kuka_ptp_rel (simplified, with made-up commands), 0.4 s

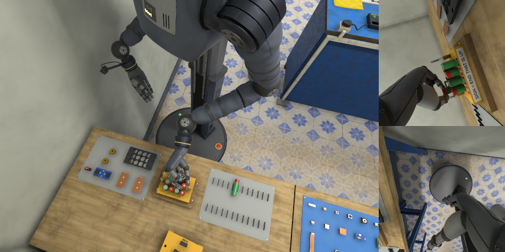R joints -45 9 0 122 39 -75 95, 175 -112 71, 9 92 -37, -8 -36 -93, 96, tips 15 -12 123, 21 106 124, 4 106 125, -13 107 122, -28 104 102. L joints -29 12 -23 106 -78 -55 20, 348 283 90, 29 86 -42, -95 32 0, 5, tips 16 -33 124, 15 -61 125, 7 -45 63, -11 -43 56, -22 -42 51. Torso joints 876. Base. Camera 424 392 847, -31 -30 -90, -68 73 -1

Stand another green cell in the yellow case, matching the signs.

L: PTP_REL {A1 0.45, A2 -0.11, A3 -0.09, A4 -1.54, A5 -0.69, A6 0.21, A7 1.32}
L: GRIP(0.0)
